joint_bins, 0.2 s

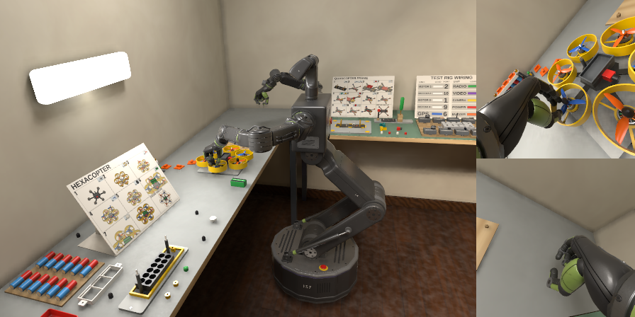R joints 92 86 -64 124 75 -92 54, 399 -392 1009, 1 0 -100, 94 -34 1, 11, tips 17 29 106, 18 65 108, 6 44 74, -10 40 66, -21 39 59. L joints 117 73 -121 120 -108 46 -145, 467 274 885, 5 -1 -100, -94 34 -5, 13, tips 13 -34 123, 24 -62 125, 7 -62 125, -10 -40 66, -22 -39 59. Torso joints 318. Base. Camera -224 1730 1590, 33 -86 -39, -94 -33 -8

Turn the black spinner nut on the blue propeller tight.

128 128 128 128 128 128 128 28 128 128 128 128 128 128 128 128 128 128 128 128 128 128 128 127 129 129 134 124 130 134 39 128 129 128 128 128 128 128 128 128 128 128 128 128 128 128 128 128 128 128
